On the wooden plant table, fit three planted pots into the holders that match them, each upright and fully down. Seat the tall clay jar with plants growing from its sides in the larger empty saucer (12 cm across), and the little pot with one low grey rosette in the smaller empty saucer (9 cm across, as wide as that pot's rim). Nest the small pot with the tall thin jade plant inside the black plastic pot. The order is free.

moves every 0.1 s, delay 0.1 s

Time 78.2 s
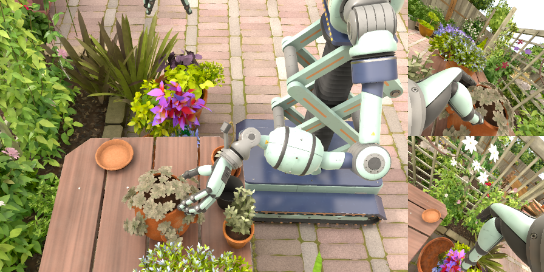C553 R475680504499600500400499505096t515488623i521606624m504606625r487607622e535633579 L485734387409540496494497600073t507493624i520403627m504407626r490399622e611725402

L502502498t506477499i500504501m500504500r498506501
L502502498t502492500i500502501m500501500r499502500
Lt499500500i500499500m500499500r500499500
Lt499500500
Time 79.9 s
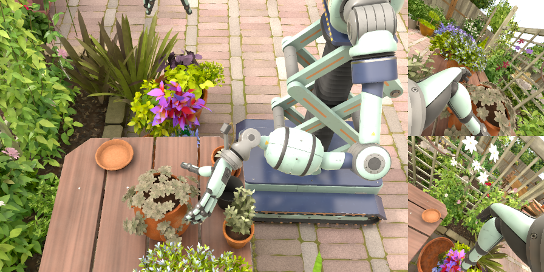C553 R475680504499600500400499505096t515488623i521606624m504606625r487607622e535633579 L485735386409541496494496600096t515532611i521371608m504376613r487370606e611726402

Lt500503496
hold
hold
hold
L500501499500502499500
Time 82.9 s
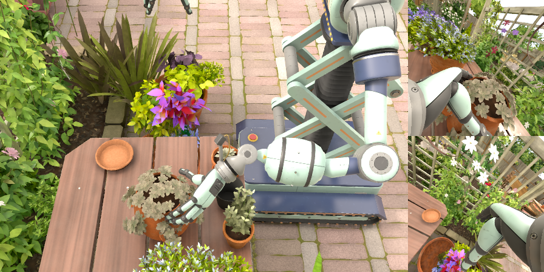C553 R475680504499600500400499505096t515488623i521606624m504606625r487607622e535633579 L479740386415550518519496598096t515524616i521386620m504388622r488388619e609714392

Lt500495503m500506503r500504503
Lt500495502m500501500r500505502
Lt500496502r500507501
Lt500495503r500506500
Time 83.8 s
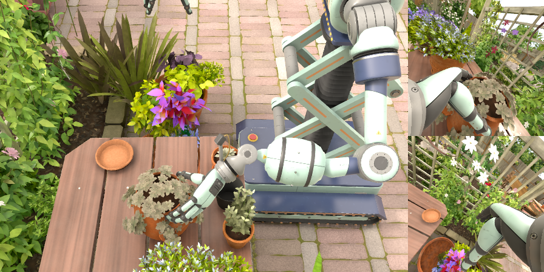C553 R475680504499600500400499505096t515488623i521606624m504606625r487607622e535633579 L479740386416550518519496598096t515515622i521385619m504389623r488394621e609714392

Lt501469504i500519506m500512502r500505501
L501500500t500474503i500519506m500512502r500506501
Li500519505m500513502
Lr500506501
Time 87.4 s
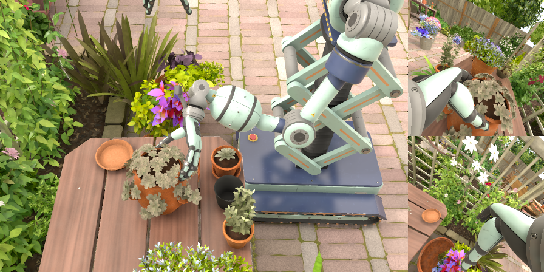C553 R474680504499600500400499505096t515488623i521606624m504606625r487607622e535633579 L474739413427551453443494582096t514506624i520390621m503391624r487395622e573739440

L501497506e492499513
L500497512
L499497518
L498497524
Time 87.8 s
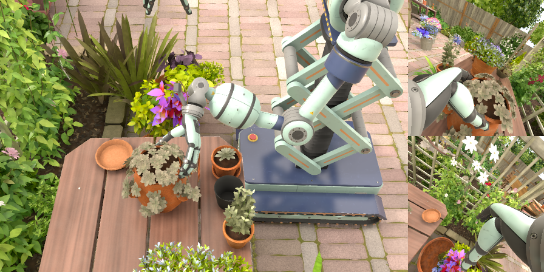C553 R474680504499600500400499505096t515488623i521606624m504606625r487607622e535633579 L474739416428551453443494582096t513506624i519390621m503391624r487395622e572740443

L498497526
L497497527
L497497527
L498495528
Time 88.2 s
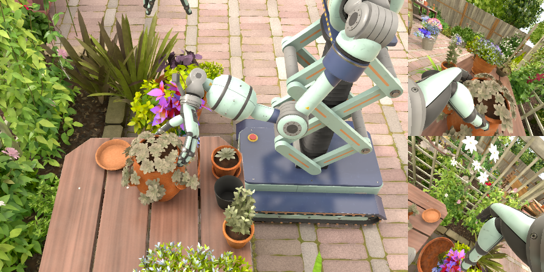C553 R474680504499600500400499505096t515488623i521606624m504606625r487607622e535633579 L472739427428551453443494582096t514506624i519390621m503391624r487395622e569740451

L498495527501502502500
L497495526501503502500
L497495526501504501500e489496512
L498495525501504501500e490496510
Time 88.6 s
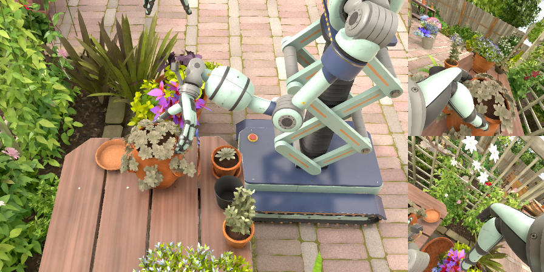C553 R474680504499600500400499505096t515488623i521606624m504606625r487607622e535633579 L470739439426551455445494584096t513506624i519390621m502391624r486395622e567740457

L498495524501505502500
L499495520501506502500t507481502i504516505m502513502r497510502
L500495515501508501500
L502496508501510501500
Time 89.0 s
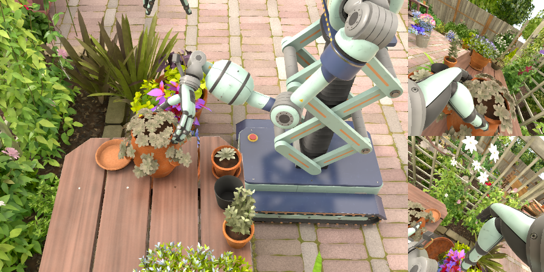C553 R474680504499600500400499505096t515488623i521606624m504606625r487607622e535633579 L469739447423551462453494588096t513506624i519390621m502392624r486395622e568740459

L504496503500512501500
L505496500501515501500
L504496500501517502500
L504496499501518502500e514502476
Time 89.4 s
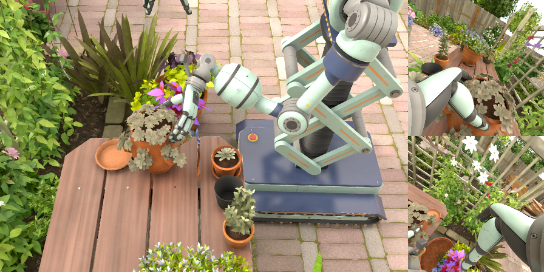C553 R474680504499600500400499505096t515488623i521606624m504606625r487607622e535633579 L469739448417551476469494595096t513506624i519390621m503392624r486395622e573742455

L504497498501519501500e515502478
L503497495501519501500
L503497493501519501500
L503497492501519501500
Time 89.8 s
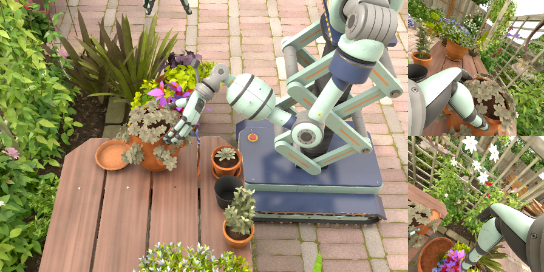C553 R474680504499600500400499505096t515488623i521606624m504606625r487607622e535633579 L470739447414550502499495600096t513506624i519390621m503392624r486395622e584744440

L503497492501519501500
L502497492501519501500
L502497492501519501500e508486465
L502497492501519501500e506482463
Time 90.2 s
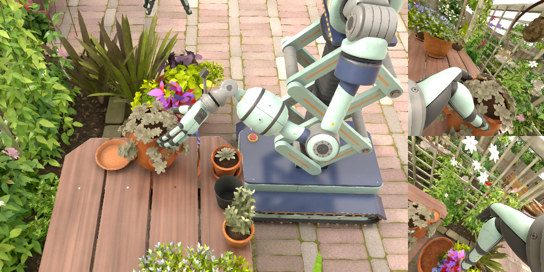C553 R474680504499600500400499505096t515488623i521606624m504606625r487607622e535633579 L470739445417550525527495596096t514506624i519390621m503392624r486395622e591740425

L501497492501519501500e504480464
L500497492502519501500t505481502m501514501e501477466
L499497493501520501500e497474466
L498497493501520500500e493471467
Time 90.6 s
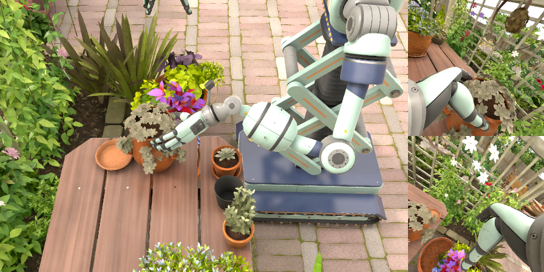C553 R474680504499600500400499505096t515488623i521606624m504606625r487607622e535633579 L469739442427550548553496585096t514506624i519390621m502392624r486396622e595730409

L497497493501520500500e490468469
L498497493501519501500e487465471
L498497493501518501500e484464474
L499497494501515500500e481465478
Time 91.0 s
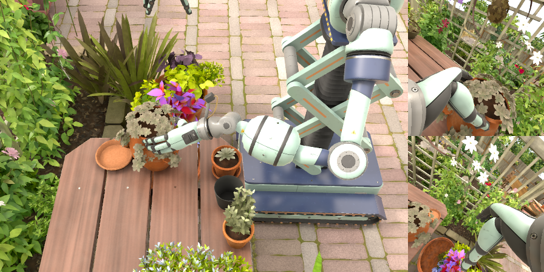C553 R474680504499600500400499505096t515488623i521606624m504606625r487607622e535633579 L468739441441550564572496569096t514506624i519390621m502392624r486396622e594719398

L499497495501513500500t503481502i504515504m502513501r498508502
L500497496501511500500
L501497496501509500500
L502497497501506500500
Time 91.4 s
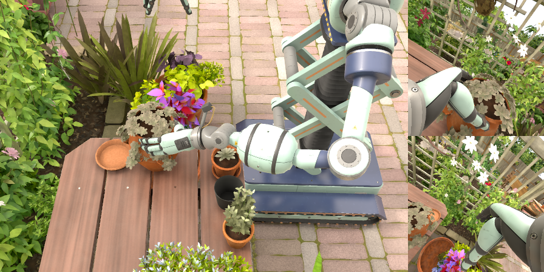C553 R474680504499600500400499505096t515488623i521606624m504606625r487607622e535633579 L467739439455550574584496554096t514506624i519390621m503392624r486396622e588702388

L503497498501503500500r498510502
hold
hold
hold
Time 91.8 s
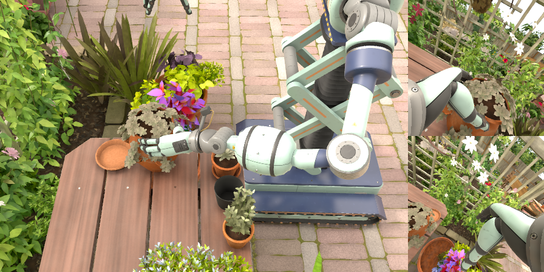C553 R474680504499600500400499505096t515488623i521606624m504606625r487607622e535633579 L467739438457550576586496551096t513507624i519390622m503392624r486396622e587699387

L502500502500500500500t502490502i502507502m501506501r499504501
L502501502t501500500i500499500m500500501r500500501
Lt500501500m500499500r500499500
L504502501i500499499m500499499
L504502501501501499500r499500500
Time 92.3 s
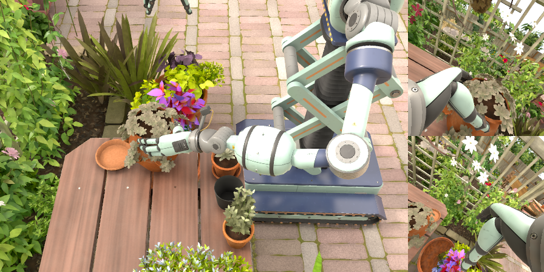C553 R475680504499600500400499505096t515488623i521606624m504606625r487607622e535633579 L467739438457550576586496551096t514509623i519388621m502390624r487394622e587699387

L504502501500502499500t499500500i501499499m500499499r499499499
L504502501500502500500t499503500i501495497m500496497r499496497
L505502501500502500500t499512496i502490493m501492494r500496497
L505502500t500517491i502487490m501489492r500491494
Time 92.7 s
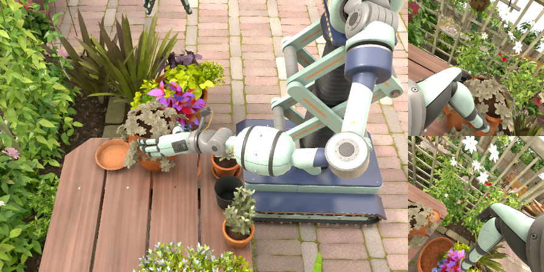C553 R475680504499600500400499505096t515488623i521606624m504606625r487607622e535633579 L467740439460550577587496549096t515511623i520385618m502388622r487391620e586697386

Lt499515491i501492494m501492495r500487491
Lt498506495i500497498m501497498r500491494
Lt501500499i500502502m501501501r501497499
Lm500503502
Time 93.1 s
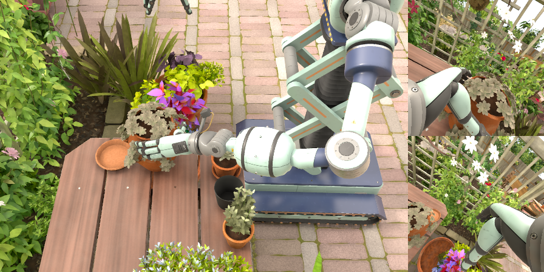C553 R475680504499600500400499505096t515488623i521606624m504606625r487607622e535633579 L468740438461550577588495548096t513526615i521376612m504379616r487379612e586696386

Lt502498501i500503502
Li500503502
Li500503503
R502501500 Li500503502
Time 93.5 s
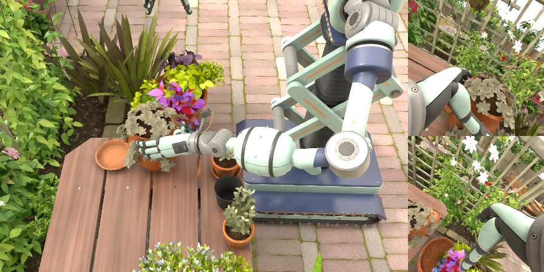C553 R475680504499600500400499505096t515488623i521606624m504606625r487607622e535633579 L468740438461550577588495548096t515524616i521379614m504382618r488381614e586696386

R502503500e497511496 Li500503502e491505503
R502506500e497514496 L502498501e491507502
R502508500e498516496 Le492509502
R501509500e498517496 Le492510502
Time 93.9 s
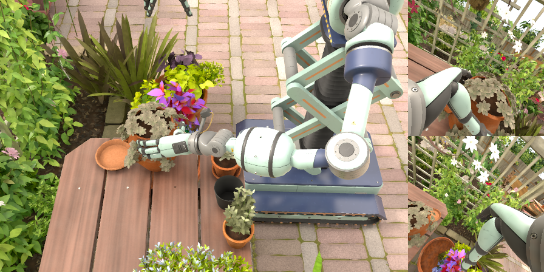C553 R475682504499600500400499505096t515488623i521606624m504606625r487607622e534635579 L467740438461550577588495548096t515524616i521382616m504382618r488381614e586697386

R502511500e498519496 Le492511501
R502514500e498521496 Le492512501
R502515500e497523496 Le493513501
R501516500e497524496 Le493514501
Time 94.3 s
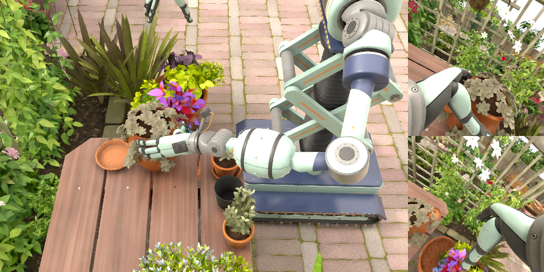C553 R475689504499600500400499505096t515488623i521606624m504606625r487607622e534642579 L467740438461550577588496548096t515524616i521382616m504382618r488381614e586700384

R502518500e497526496 L502499500e492515501
R502520501e498527496 Le492516501
R502520500e498527496 Le492517501
R501520500e498527496 L502499501e492519501
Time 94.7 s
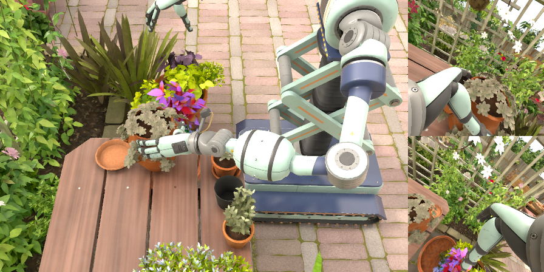C553 R475698504499600500400499505096t515488623i521606624m504606625r487607622e534651579 L467740438461550577588495548096t515524616i521382616m504382618r488381614e586704383

R501521500e498528496 Le492520502
R502522500e497529497 Le492521502
R502521500e497528497 Le492520502
R502521500e497527497 Le492520502
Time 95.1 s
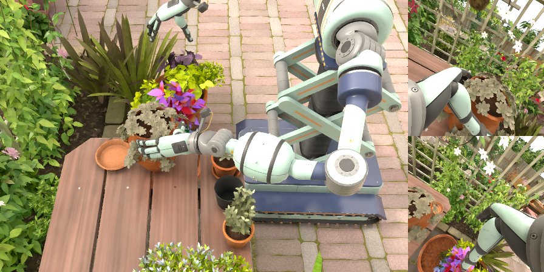C553 R475707504499600500400499505096t515488623i521606624m504606625r487607622e534660579 L467740438461550577588495548096t515524616i521382616m504382618r488381614e587710382

R502521500e497527497 L501499500e491520502
R501520500e498526497 Le491521503
R501519500e498526497 Le491522503
R502519500e498526497 Le491522503
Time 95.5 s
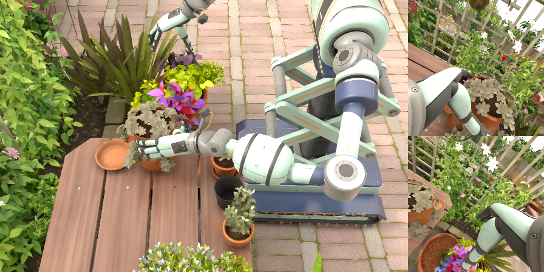C553 R474715504499600500400499505096t515488623i521606624m504606625r487607622e534667579 L467740438461550577588495548096t515524616i521382616m504382618r488381614e586714381

R502517500e498525496 Le491522503
R502515501e499524496 Le491523503
R502513500e499523496 Le490524503
R501511500e498520496 Le490521504
